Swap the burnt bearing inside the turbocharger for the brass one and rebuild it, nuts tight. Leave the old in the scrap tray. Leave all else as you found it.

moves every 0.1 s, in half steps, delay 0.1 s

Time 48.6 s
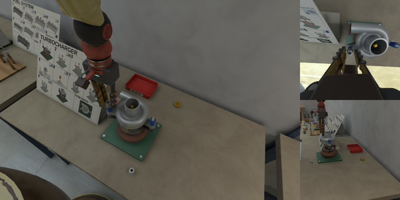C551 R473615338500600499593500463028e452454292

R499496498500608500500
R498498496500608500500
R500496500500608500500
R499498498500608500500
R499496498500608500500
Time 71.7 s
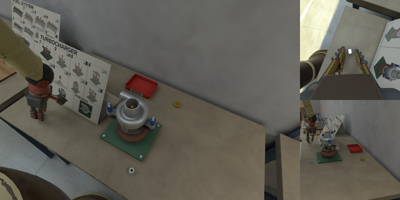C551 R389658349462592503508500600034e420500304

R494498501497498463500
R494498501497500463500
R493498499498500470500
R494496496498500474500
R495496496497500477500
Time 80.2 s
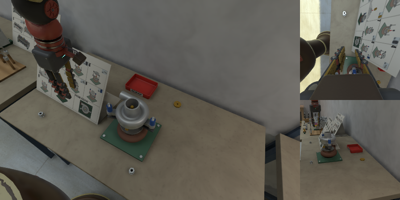C551 R441605343492600503529500596036e434450283

R610466482496502488500
R612482481496500493500
R607502481
R583534487
R556560492
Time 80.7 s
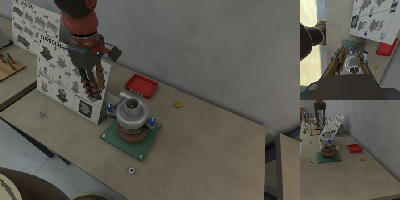C551 R468601339499600500530500595036e443447280

R526572494
R507570496501500497500
R498556496
R498536496
R498520496
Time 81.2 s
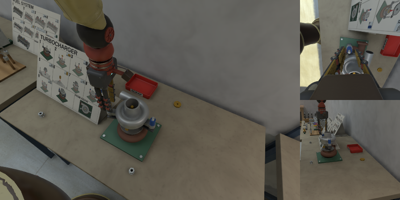C551 R474618338499600500530501595036e451458289

R500514496502500499464
R499508498
R499504498
hold
hold
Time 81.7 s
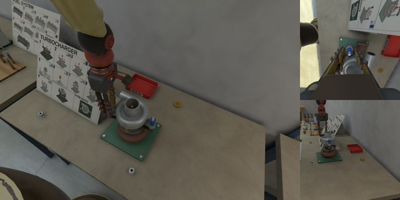C551 R474621338500600500530500595035e452460291

R499496498
hold
hold
hold
R500482500
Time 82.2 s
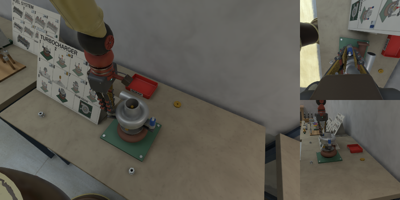C551 R473621338500600500530500595019e452460291

R500464500
R500444500
R500434500
R497436499
R493448495
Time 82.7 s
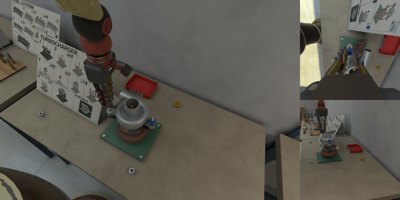C551 R473610338500600500530500595019e449454286

R472474480
R451502466
R435536457
R432560454
R436580458e493538544
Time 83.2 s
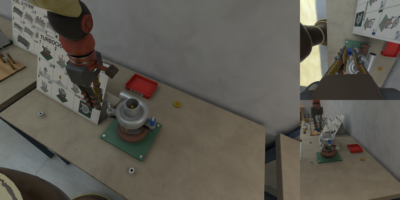C551 R463611331500600500530500595019e444450281

R449588465e498552557
R461598473
R470602477
R478604482
R485602488
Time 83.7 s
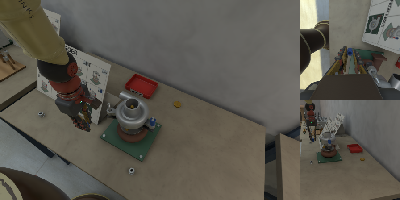C551 R452634324500600499530501595019e443464295

R491592491
R497574495
R501552497
R501532497
R502518499
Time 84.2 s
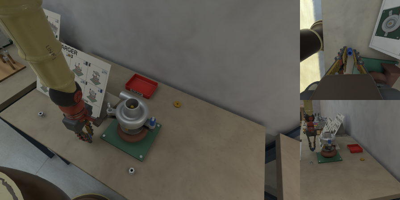C551 R449657322500600500530500595019e445484307

R500512500500500500517
R499508498
R499504498
hold
hold
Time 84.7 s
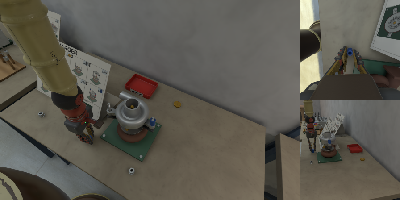C551 R449661322500600500530500595021e446488309

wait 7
R499498498
hold
hold
hold
R499482498
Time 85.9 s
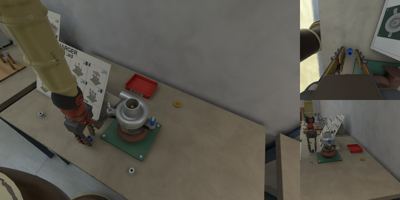C551 R449661322500600500530500595036e446488309

R501462497
R502430499
R504408498
R511392499
R519388497
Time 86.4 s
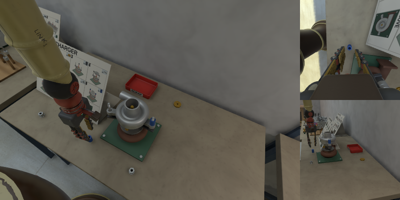C551 R450645322500600500530500595036e444476303

R531388500
R543394501
R559402501
R572408500
R583420500
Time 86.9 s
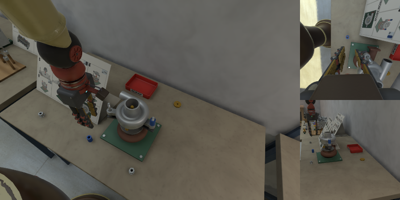C551 R459620323500600501530499595036e444454285

R592432500
R602446502
R609456503
R613472501
R614484500
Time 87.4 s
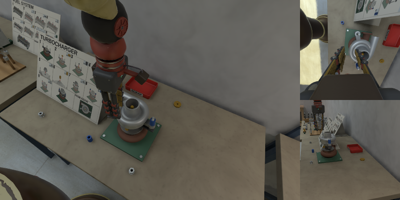C551 R483604324499600501530500595036e452447275

R614498500
R610512500
R586530501
R558542500
R528552497
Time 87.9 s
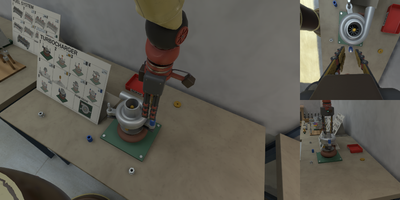C551 R512605325498600500530500595036e467453278

R507556496
R496548497
R497534499
R499522498
R498516496499500498464
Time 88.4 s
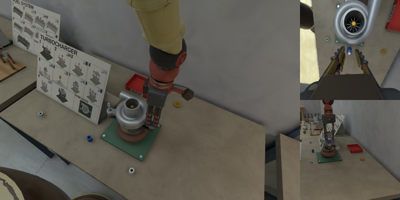C551 R515618325499600500530500595036e474462283

R499506498
R497502499502500499500
hold
R498498496
hold
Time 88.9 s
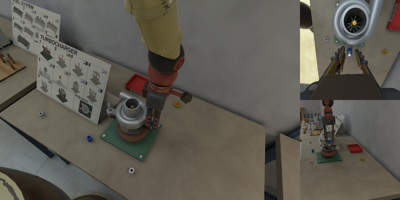C551 R515621325500600500530500595032e475464284

hold
hold
hold
hold
R497496499
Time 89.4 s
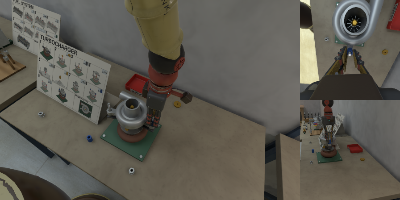C551 R516621325500600500530500595019e475464284

hold
R497496499
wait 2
R497482499
R497466499
R499448498
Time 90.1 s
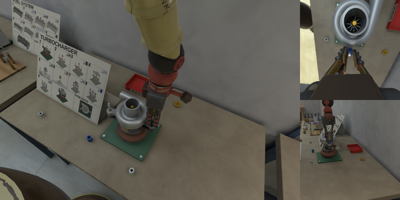C551 R515621325500600500530500595018e475463284

R499436498
R500432496
R502438490
R509460478
R519490466
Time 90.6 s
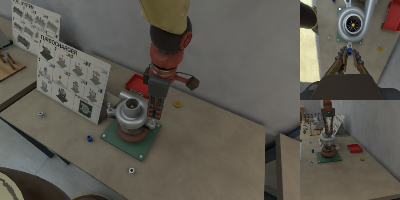C551 R516606324500600501530499595018e469454278

R526528453
R530556444
R529576443
R528580445
R527584446
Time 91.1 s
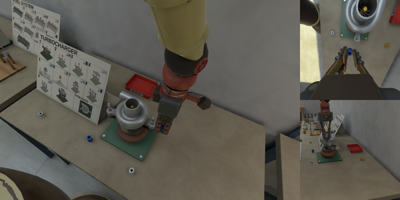C551 R522613314499600500530500595018e477459275

R526586449
R526588449
R525588452
R524588454
R521586458
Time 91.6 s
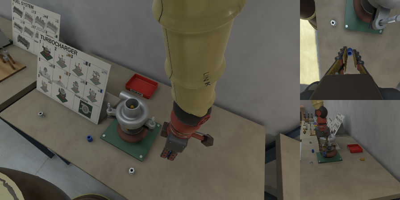C551 R531639299499600500530500595018e492475275

R515572468
R509556478
R504538487
R499526494499500498500
R499516498
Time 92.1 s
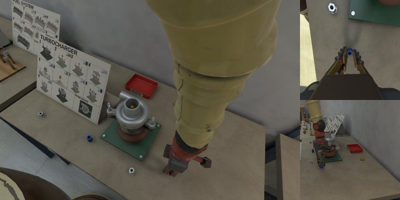C551 R535656292499600500530500595018e501490274

R497510499500500500518
R500504500
R499502498
hold
hold
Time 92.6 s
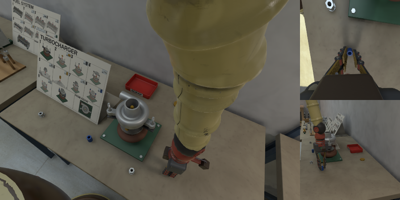C551 R535661292499600500530500595021e503493274

hold
hold
hold
hold
R499482498
R499464498500500500540
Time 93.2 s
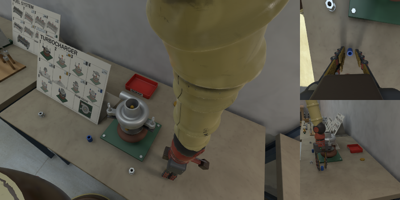C551 R535661292500600500530500595037e503493274

R498438501500500500540
R492416502500502500540
R488400511500504500540
R480396517500506500540
R472398528500508500540
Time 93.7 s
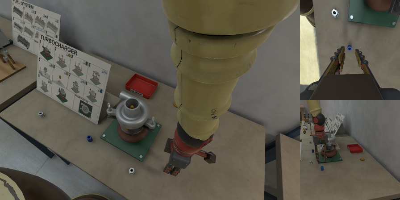C551 R534644293500600500531500595039e496479272

R464402536500510500534
R457410544499510503500
R452416551499510503500
R446424557501510502500
R440432562501510502500
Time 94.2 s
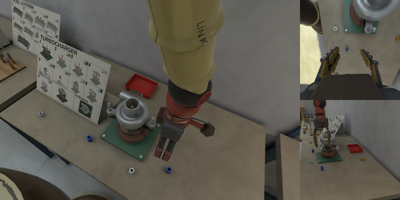C551 R524619303501600500539500592080e480460272

R435442567501510502500
R432448570501510502500
R431458571501510502500
R429468572501510502500
R432484570501508502500
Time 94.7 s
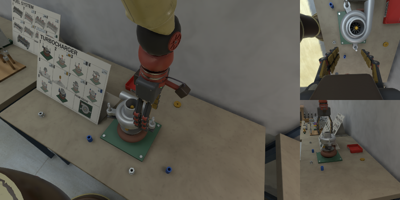C551 R508605321501600500548500588080e464451276

R438500563502506504500
R458520541502504504500
R480532522
R491534505
R497526499
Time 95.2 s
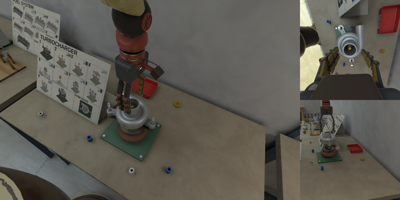C551 R496606335500600500552500585080e460453284

R499516498
R496510497500500500460
R496504497500500500460
R497502499500500500460
hold
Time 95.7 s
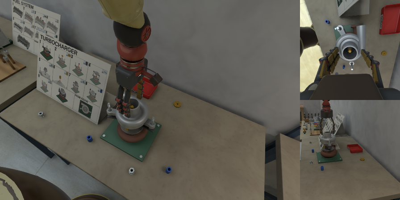C551 R495612335500600500552500585080e461456286

R499498498502500499460
R498498496502500499460
R496498497500500500460
R497496499500500500460
R497496499500500500490
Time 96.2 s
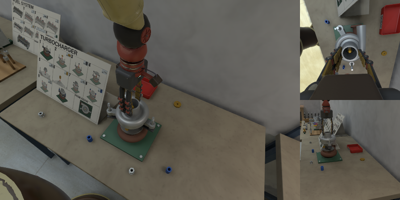C551 R495613335500600500552500585057e462457286

R497496499500500500490
R497496499500500500490
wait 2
R497482499
R497466499
R500442500
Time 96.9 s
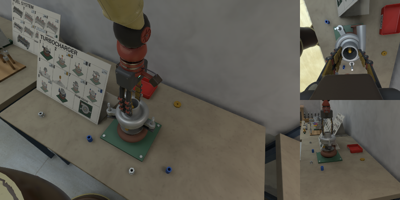C551 R495612335499600500552501585056e461456286

R499422498
R500416496
R505420497
R525428501500506500500
R551438503500512500500
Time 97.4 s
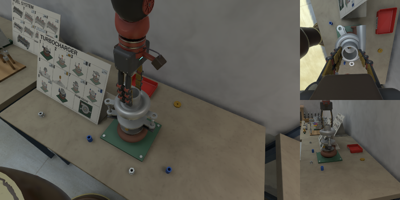C551 R496596335499600500552500585056e456447278

R581460504501518497500
R602482502501522497500
R608502501502524499500
R608514501502526499500
R603526499501526497500
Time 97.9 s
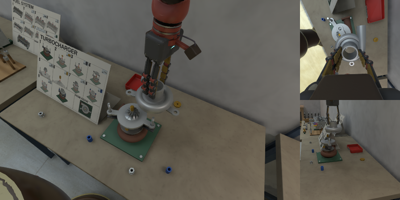C551 R517589336499600500566501575056e465449278

R599532501501526497500
R595540501501526497500
R593546502501526497500
R590552501501526497500
R588558500501526497500
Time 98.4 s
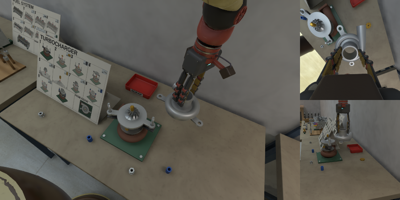C551 R542599337499600499581501559056e483463284

R581564501501526497500
R577568501503528496500
R567574500503528496500
R561580501501526497500
R550588501501524497500
